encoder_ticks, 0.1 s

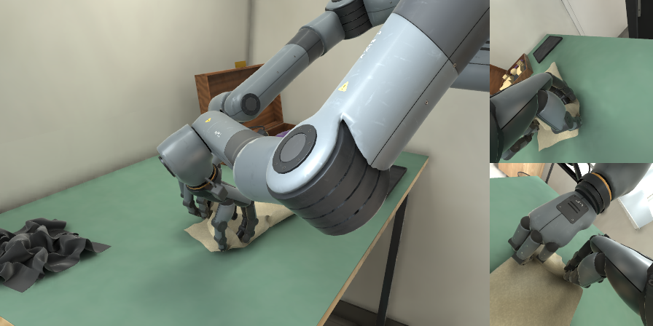R joints 72 21 -100 75 102 -24 -32, 516 107 827, 0 0 -100, 4 100 0, 0, tips 16 37 124, 24 50 125, 6 50 125, -14 43 56. L joints 14 39 -38 99 74 -72 -72, 425 130 801, -1 0 -100, 25 97 0, 36, tips 16 -20 124, 26 -73 124, 6 -73 125, -13 -40 67. Torso joints 760. Base. Camera 42 745 1224, 48 -81 -34, -85 -52 4
2867,2285,910,2903,3204,1774,1687,0,16,37,124,24,50,125,6,50,125,-14,43,56,2209,2488,1612,3173,2892,1231,1229,36,16,-20,124,26,-73,124,6,-73,125,-13,-40,67,760,0,0,2048

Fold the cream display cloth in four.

2867,2285,910,2903,3204,1775,1687,0,21,70,109,23,33,117,6,36,116,-13,43,56,2207,2488,1612,3171,2891,1232,1227,36,17,-20,124,26,-73,124,6,-73,125,-13,-40,67,760,0,0,2048
